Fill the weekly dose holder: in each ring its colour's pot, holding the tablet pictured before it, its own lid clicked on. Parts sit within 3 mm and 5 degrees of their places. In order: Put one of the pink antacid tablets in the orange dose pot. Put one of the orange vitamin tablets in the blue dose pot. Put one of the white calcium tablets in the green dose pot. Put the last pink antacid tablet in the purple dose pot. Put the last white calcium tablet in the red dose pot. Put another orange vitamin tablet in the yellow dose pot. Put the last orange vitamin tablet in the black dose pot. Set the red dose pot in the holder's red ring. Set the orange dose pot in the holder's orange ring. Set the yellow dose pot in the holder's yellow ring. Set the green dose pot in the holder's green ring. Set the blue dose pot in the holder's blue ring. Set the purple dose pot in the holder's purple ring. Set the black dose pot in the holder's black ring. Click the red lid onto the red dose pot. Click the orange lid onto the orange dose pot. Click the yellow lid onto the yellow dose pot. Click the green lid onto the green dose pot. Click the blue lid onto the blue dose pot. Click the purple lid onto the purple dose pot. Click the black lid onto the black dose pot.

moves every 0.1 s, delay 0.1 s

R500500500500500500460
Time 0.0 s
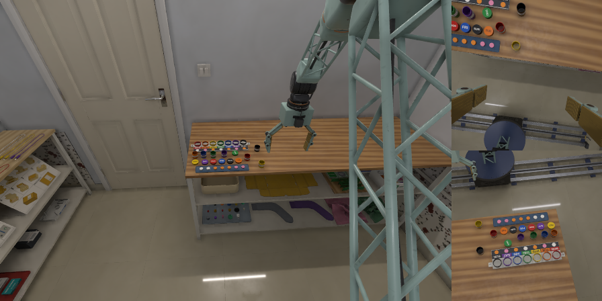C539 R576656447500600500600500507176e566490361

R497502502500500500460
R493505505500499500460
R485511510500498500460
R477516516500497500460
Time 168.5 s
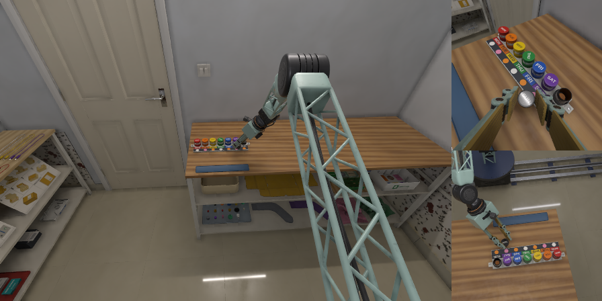C539 R523696521456583535563501577042e557553400

R519492541503496501500
R516495538503496501500
R513500531
R510504524
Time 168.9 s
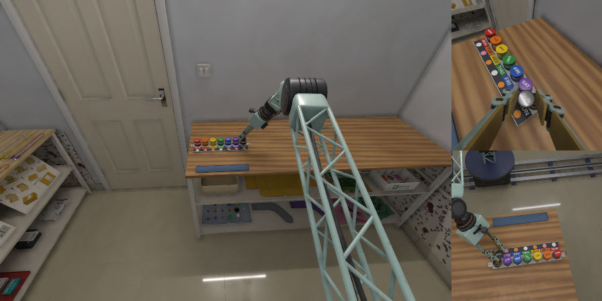C539 R531694537454583531558502581042e563572404

R505506514
R500508506
R499505501
hold
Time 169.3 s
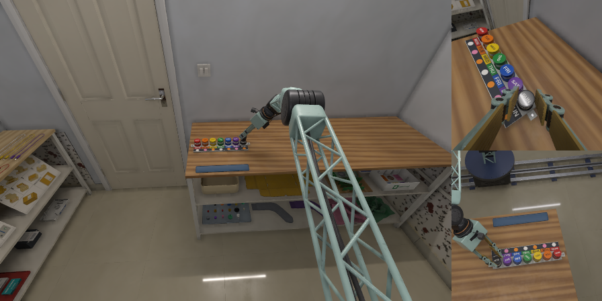C539 R532696541453582534559500581042e564578405

R500499500
hold
R499502500500500501500
R502502498505500507500
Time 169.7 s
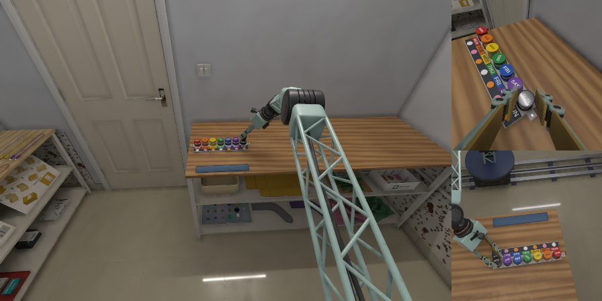C539 R532696541453582534559500581042e564578405

R505503496509500512500
R506504497507500510500
R502505499
R498504501499499500500
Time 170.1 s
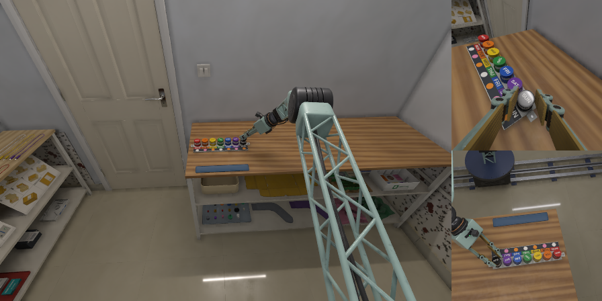C539 R533698540444572541559500581042e569576404

R497501502499500498500
R497501502498500496500
R497501502497501495500
R498501502496501494500
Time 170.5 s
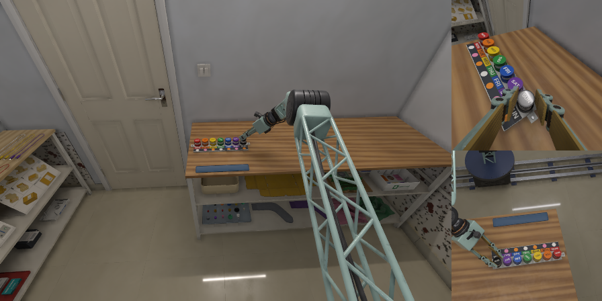C539 R532698541447576538559500581042e567578405

R498502501496500495500
R499503501497500495500
R500503501498500496500
R500506500
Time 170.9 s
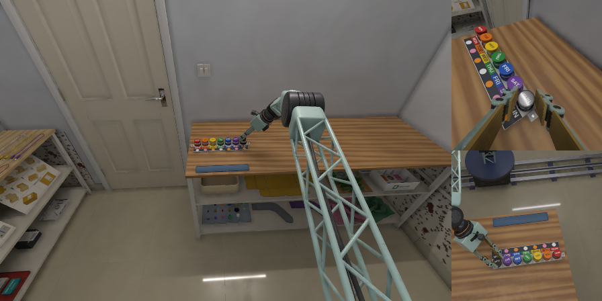C539 R532699541453581534559500581042e564580406

R500510500
R499511500500500500500
R499514500
R499515500
